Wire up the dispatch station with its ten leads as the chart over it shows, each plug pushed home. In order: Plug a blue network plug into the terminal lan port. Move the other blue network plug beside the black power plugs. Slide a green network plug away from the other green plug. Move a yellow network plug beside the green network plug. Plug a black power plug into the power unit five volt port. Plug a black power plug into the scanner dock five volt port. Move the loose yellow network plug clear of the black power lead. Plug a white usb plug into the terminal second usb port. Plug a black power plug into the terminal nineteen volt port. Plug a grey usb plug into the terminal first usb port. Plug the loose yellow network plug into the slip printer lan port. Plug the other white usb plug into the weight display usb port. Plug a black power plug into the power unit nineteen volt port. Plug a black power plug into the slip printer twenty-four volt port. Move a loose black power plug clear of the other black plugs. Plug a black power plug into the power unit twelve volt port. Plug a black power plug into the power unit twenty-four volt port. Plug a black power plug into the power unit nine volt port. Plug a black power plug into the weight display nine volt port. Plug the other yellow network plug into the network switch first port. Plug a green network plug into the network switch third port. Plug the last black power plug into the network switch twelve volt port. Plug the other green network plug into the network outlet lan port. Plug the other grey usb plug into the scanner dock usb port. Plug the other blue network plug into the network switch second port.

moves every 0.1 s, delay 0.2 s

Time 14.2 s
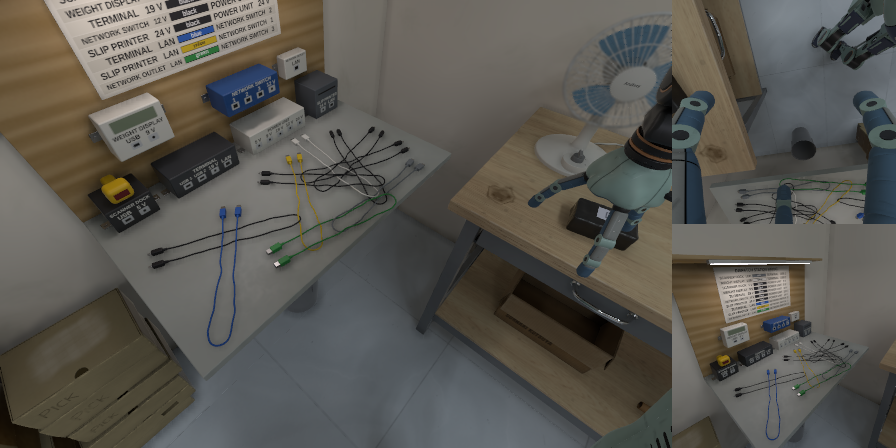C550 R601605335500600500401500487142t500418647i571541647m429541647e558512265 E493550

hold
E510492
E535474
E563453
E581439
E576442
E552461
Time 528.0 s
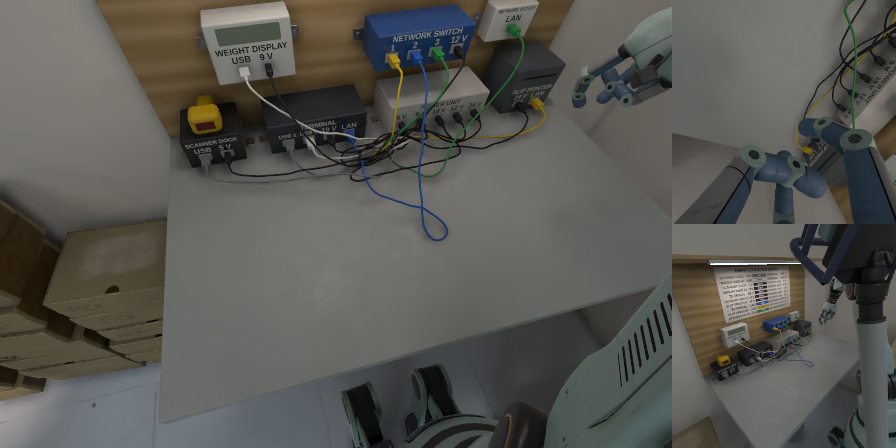C556 R605583363493597525475474594040t500526609i525514647m475514647e560513276 E485556

Rt500475514i522513499m478513499
Rt500465516i518510498m482510498
Rt500462515i513507499m487507499
Rt500456509i509505499m490505499
Rt500456501i508505499m492505499
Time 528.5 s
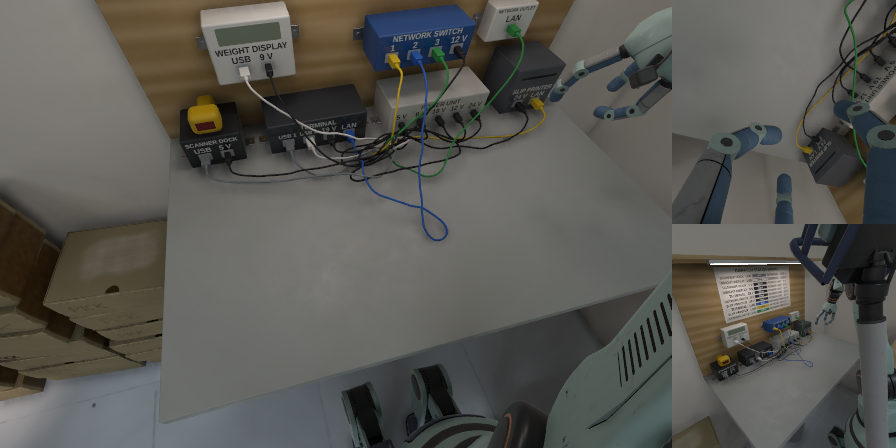C556 R605583363493597525475474594085t500481647i557533648m443533649e560513276 E485556

Rt500464496i507504499m492505499
Rt500473494i507504499m493504499
Rt500482494i505503499m496502499
Rt500490497
Rt500497499
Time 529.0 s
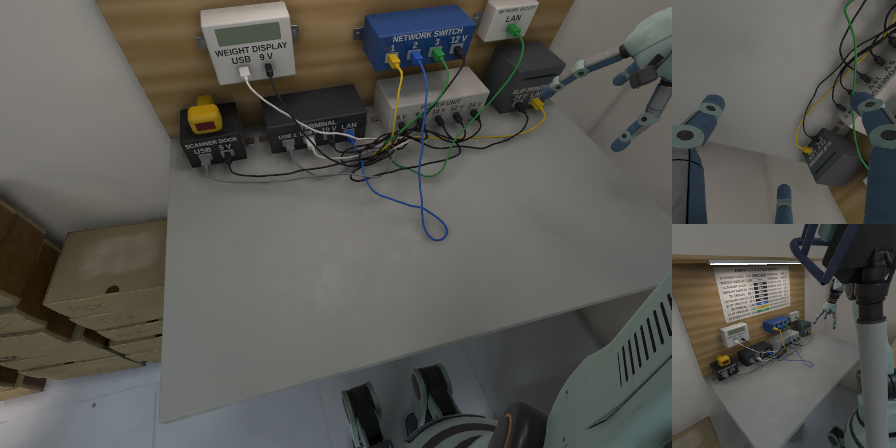C556 R605583363493597525475474594142t500424649i569540647m430541647e560513276 E485556

hold
hold
hold
hold
hold
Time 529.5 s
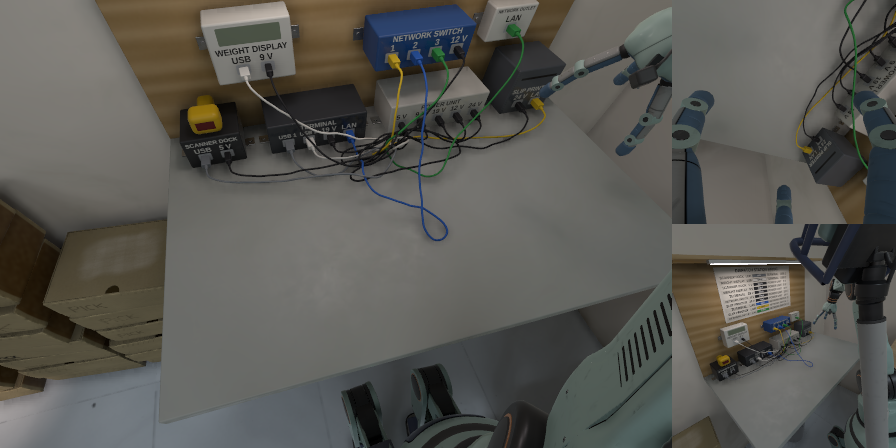C556 R605583363493597525475474594142t500418647i571541647m429541647e560513276 E485556

hold
hold
hold
hold
hold
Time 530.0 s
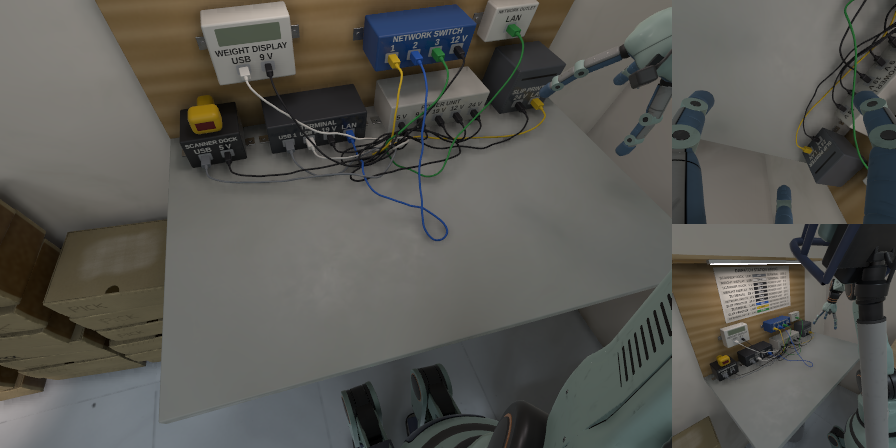C556 R605583363493597525475474594142t500418647i571541647m429541647e560513276 E485556

done
